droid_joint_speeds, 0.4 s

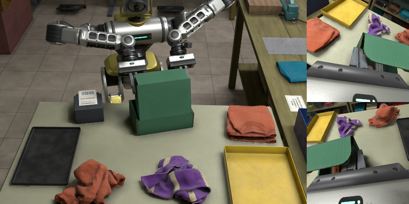R joints 123 34 -106 118 -119 75 91, 512 -97 976, 81 0 -59, -1 -100 -1, 2. L joints 141 29 -126 120 -113 62 101, 508 115 976, 80 4 -59, 6 -100 1, 2. Torso joints 251. Base. Camera 1912 -350 1916, -80 19 -57, 23 97 0

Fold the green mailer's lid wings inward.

[-0.23, -0.04, -0.28, 0.47, -1.16, 0.36, 0.75, 1.00, -0.26, -0.15, -0.19, 0.47, -1.18, 0.59, 1.00, 1.00, -0.001, 0.000, 0.000, 0.000]
